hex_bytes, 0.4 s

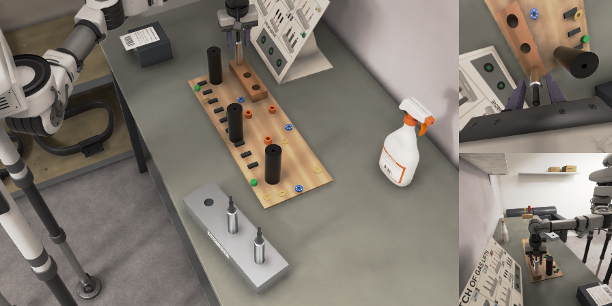R -20 1089 1300, -1 100 0, -97 0 -23, 40. Base. Camera 1209, -3 78 63, 100 4 0

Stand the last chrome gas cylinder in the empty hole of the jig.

7FF800805800800800FFB800800800
